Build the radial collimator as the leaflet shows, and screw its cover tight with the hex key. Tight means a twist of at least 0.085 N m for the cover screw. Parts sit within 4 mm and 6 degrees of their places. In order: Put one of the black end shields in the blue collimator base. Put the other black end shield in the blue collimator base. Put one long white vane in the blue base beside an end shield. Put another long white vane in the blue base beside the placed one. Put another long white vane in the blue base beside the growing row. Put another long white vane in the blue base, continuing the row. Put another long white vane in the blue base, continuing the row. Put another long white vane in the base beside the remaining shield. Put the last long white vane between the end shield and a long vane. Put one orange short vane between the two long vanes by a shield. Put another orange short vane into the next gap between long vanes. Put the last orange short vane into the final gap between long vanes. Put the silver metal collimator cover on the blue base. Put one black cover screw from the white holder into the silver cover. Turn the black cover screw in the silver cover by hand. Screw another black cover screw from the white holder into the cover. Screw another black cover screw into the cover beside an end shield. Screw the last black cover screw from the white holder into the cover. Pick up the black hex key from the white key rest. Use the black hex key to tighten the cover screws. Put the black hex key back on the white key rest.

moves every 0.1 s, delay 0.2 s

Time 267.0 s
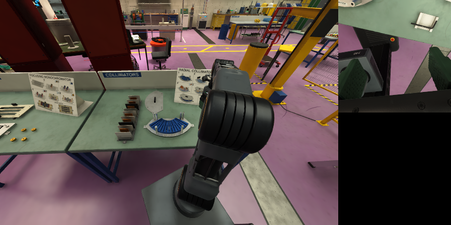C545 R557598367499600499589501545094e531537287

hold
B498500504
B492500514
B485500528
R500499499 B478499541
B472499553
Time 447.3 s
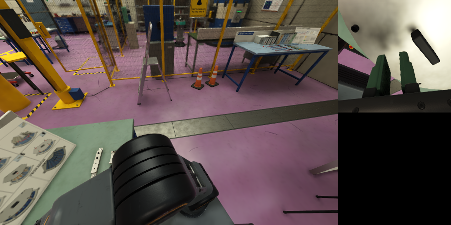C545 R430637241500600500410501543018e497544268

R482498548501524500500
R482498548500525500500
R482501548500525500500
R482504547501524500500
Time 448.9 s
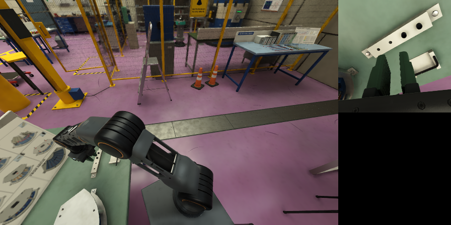C545 R399651319500600500528500596018e471564298

R499513501
R500504500
hold
hold
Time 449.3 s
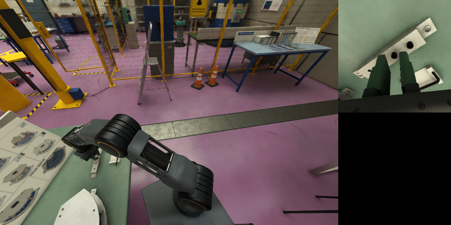C545 R398658322500600500532500595018e469568299

R500506500
R500511500
R500512500
R500509500500500500482
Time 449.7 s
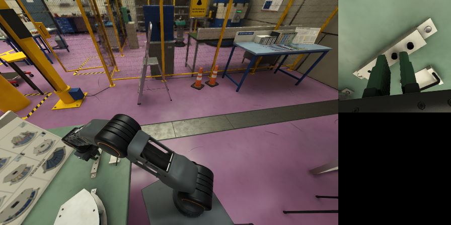C545 R398660322500600500532500595018e468569299

R500505499
R500502500
R500500500
hold
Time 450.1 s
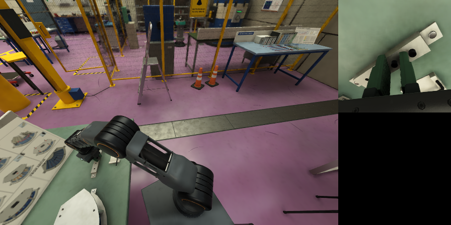C545 R398663322500600500532500595014e467570299

hold
R500498500
R500488500
R500477499500498500500
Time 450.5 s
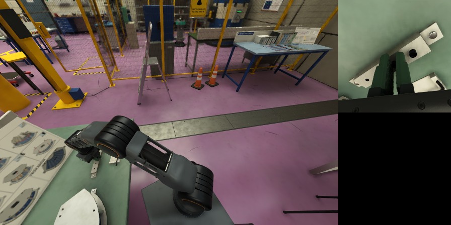C545 R398663322500600500532500595009e467570299

R501473497500488500500
R500474494500476500500
R500473491500464500500
R500471488500456500500
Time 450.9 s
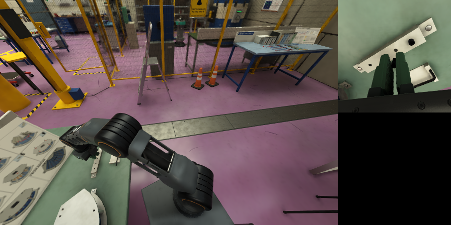C545 R398653321500600500514500599009e470565298

R501472485500453500500
R501476483501452499500
R501481478501452499500
R502485473500452500500
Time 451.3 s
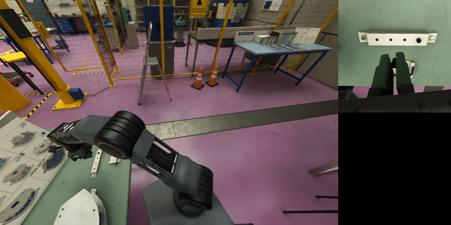C545 R398641315500600500447500585009e474560294

R502491468500452500500
R502496464500452499500
R501499462500452499500
R502500461500452500500
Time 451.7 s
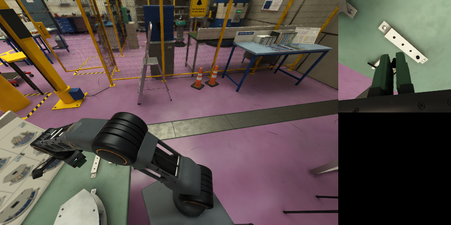C545 R399637301500600500404500528009e477556288

R502500461500452500500
R502500461500452500500
R502500461500452500500
R502500461500452500500
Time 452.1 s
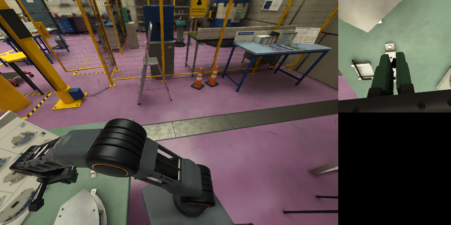C545 R400637284500600500410500457009e478554281

R502500461500452499500
R502500462500453499500
R502500467500457500500
R502502473499464500500
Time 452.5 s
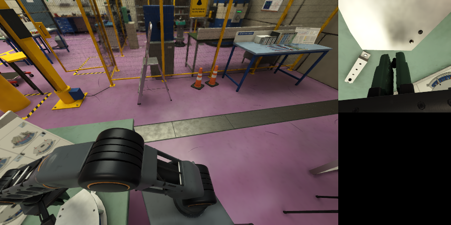C545 R401637267500600501460501408009e479554274

R501507483499477500500
R500511491500490500500
R500508496500497500500
hold
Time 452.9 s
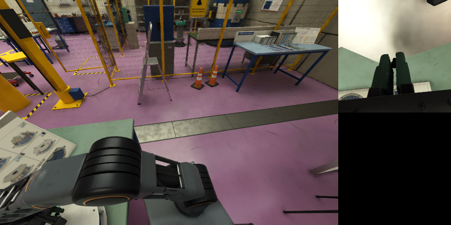C545 R402639259500600500496500400009e478555271

hold
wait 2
R498502500
R497504500
R497504501
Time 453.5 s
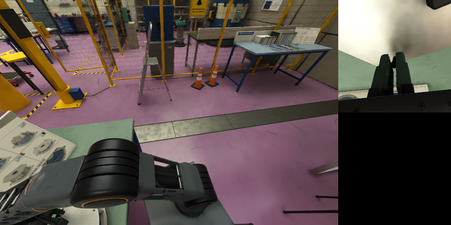C545 R402640258500600500497500400009e477555271

R497503501
R498504500
R499505500
R500504500
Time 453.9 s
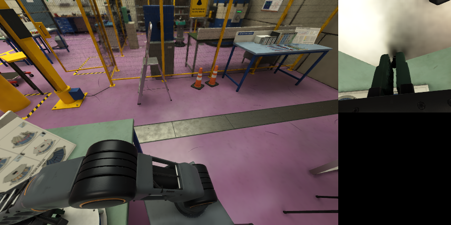C545 R400642258500600500497500400009e476557271

R500503500
R500504500
R500504500
R499504500
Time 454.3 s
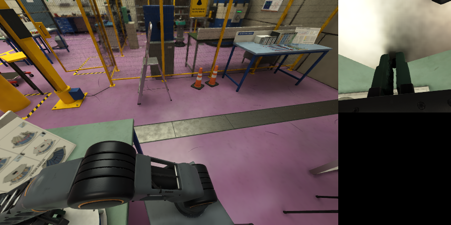C545 R400644258500600500497500400009e475557271

hold
R500500500
hold
hold
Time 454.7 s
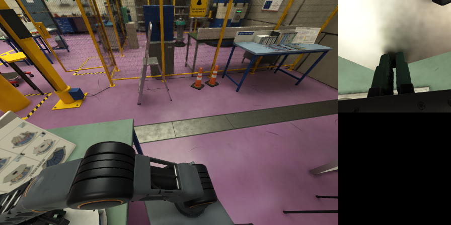C545 R400644258500600500497500400009e475557271

hold
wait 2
R499500500500524500500
R499500500500549500500
R499500500499558501500
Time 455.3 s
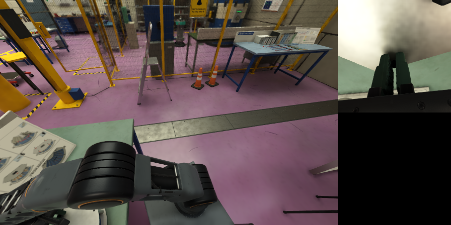C545 R400644258500600500492500400009e475557271

R499500500499559501500
R499500500499560500500
R499500500499555500510
R499501500499535500504
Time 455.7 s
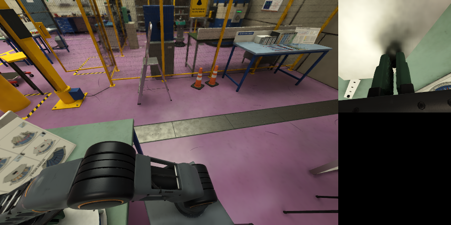C545 R400644258500600500419500441009e475557271

R500501500
R502502500
R505503502500500500500
R503501508
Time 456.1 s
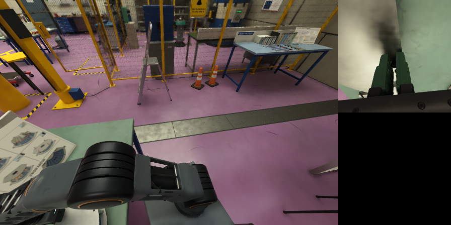C545 R400644258500600500402500479014e475557271

R500500513
R495500511
R492501503
R494500492
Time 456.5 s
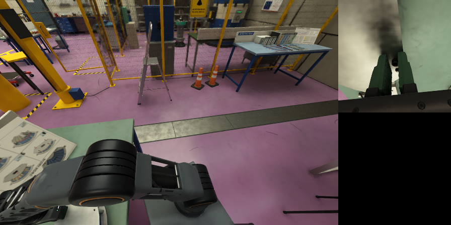C545 R400645261500600500402500480013e475557272

R498500485
R499500481
R500500482
R504500488
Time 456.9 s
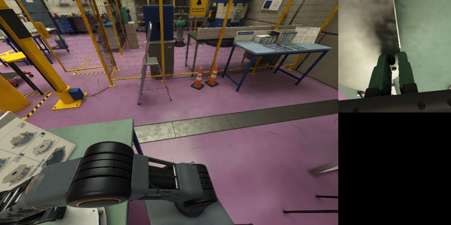C545 R399645258501600500402501479014e474559270

R507499497
R505499507
R501499515
R500500519
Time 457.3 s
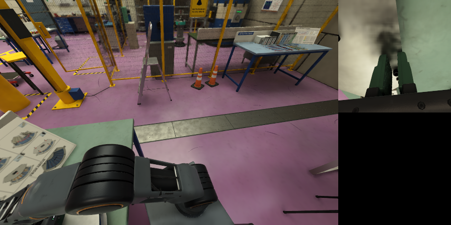C545 R402645255500600500402500479014e476557270

R499500519
R495500512
R492500503
R494500493
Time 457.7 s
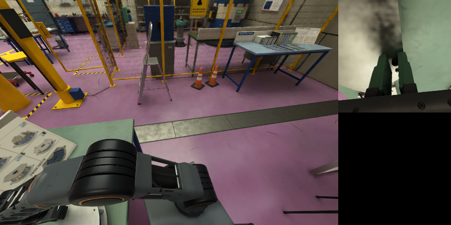C545 R400645262500600499402500479013e475557272

R498500485
R499500480
R500500481
R504500488
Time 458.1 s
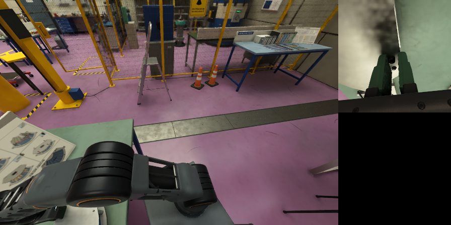C545 R399645258501600500402501479014e474559270

R507499497
R505499507
R501499515
R500500519
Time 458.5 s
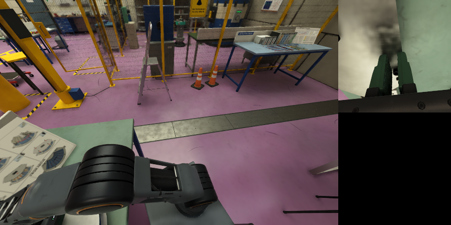C545 R402645255500600500402500479014e476557270

R499500518
R495500511
R492500503
R494500493
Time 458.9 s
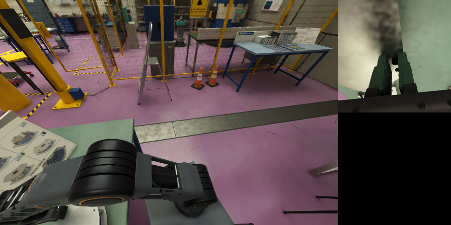C545 R400645261500600499402500479013e475557272

R498500485
R499500481
R500500482
R504500488
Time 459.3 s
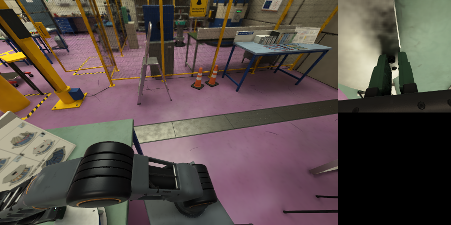C545 R399645258501600500402501479014e474559270

R507500496
R505500507
R501499515
R500499519
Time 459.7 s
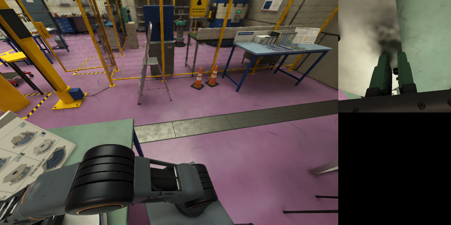C545 R402645255500600500402500479014e476557270

R499500518
R495500514
R491500507
R494500495
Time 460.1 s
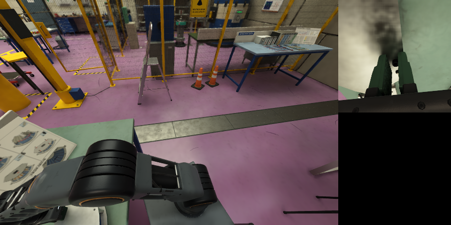C545 R400645261500600499402499479013e475557273

R498500486
R499500480
R500499480
R501498486
